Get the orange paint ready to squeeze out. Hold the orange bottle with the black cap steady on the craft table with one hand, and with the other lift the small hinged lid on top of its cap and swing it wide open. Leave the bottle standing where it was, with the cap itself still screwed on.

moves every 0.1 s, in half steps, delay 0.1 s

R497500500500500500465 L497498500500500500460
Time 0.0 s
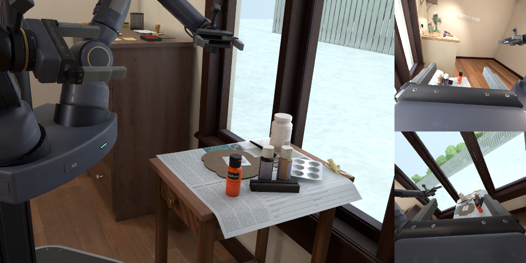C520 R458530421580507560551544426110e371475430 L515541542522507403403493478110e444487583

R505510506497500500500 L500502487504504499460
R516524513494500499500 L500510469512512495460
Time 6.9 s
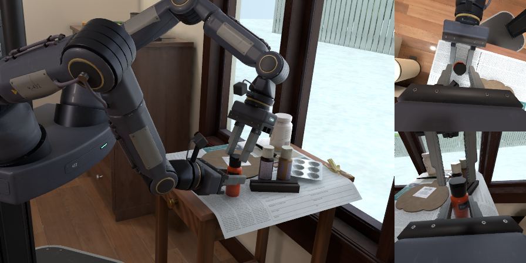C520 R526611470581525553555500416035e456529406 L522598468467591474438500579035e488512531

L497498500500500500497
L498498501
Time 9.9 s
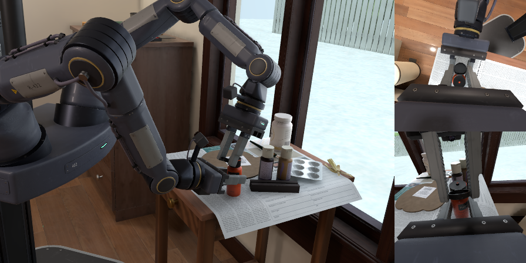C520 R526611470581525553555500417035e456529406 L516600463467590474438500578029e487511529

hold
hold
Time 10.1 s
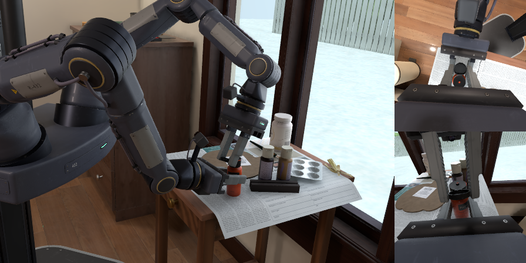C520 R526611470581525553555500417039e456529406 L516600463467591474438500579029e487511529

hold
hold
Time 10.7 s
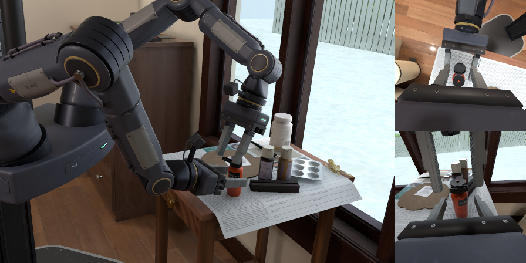C520 R523611468581524553555500417065e455528405 L517596464467591474438500578048e486510529

R444472463 L508428509
R438464460 L512420511
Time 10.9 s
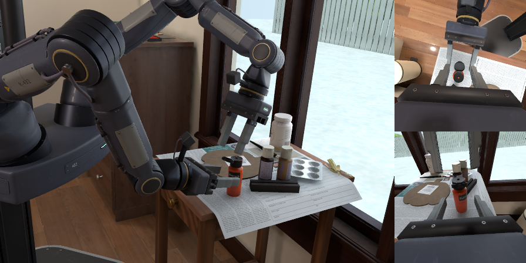C520 R517608464581524553555500416065e452526402 L518589465467591474438500578048e485508530

R445460465 L513426513
R453458471 L513432513
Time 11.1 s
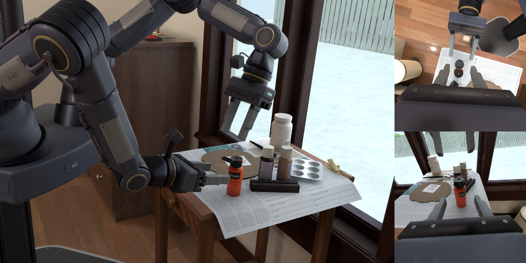C520 R510604460581524553555500416065e447521399 L519581466467591474438500578048e483505531

R464462478 L512444511
R470468483 L508456509
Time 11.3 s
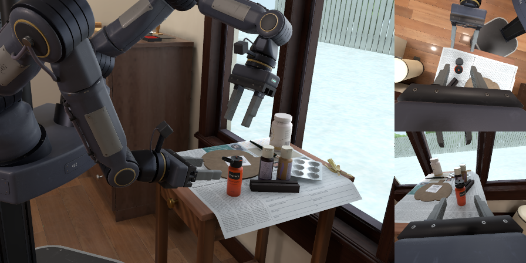C520 R506600457581524553555500416065e442516397 L521574467467591474438500578048e482503532

R480478488 L505470506
R491490495
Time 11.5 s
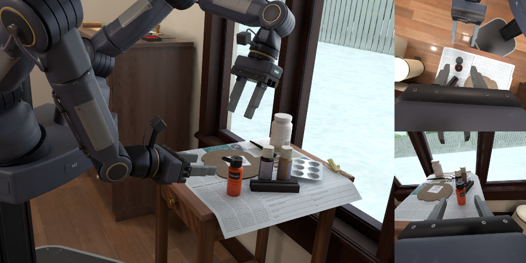C520 R503597455581524553555500416065e438513396 L522570468467591474438500578048e481503532

L498496501
hold
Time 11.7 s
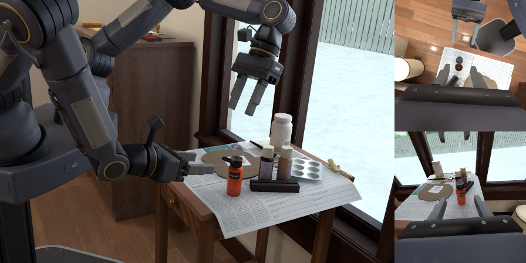C520 R503596455581524553555500417065e437511395 L522569468467591474438500578048e481502532

hold
hold
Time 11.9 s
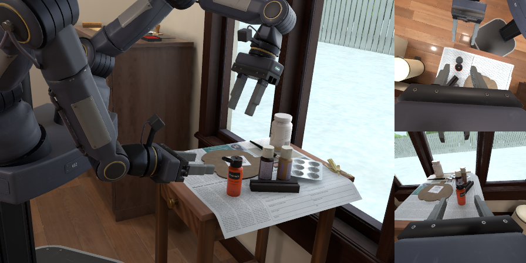C520 R503596455581524553555500417065e437511395 L522569468467591474438500578048e481502532

R498498501
hold
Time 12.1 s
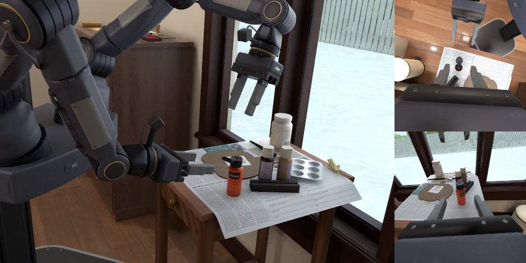C520 R503596455581524553555500417065e437511395 L522569468467591474438500578048e481502532

hold
hold
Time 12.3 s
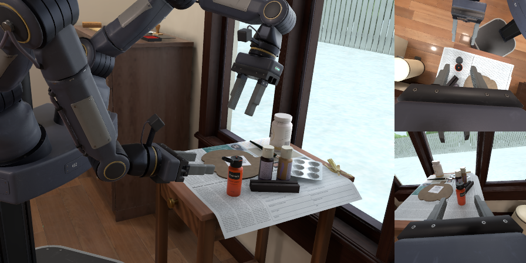C520 R503596455581524553555500417065e437511395 L522569468467591474438500578048e481502532

done
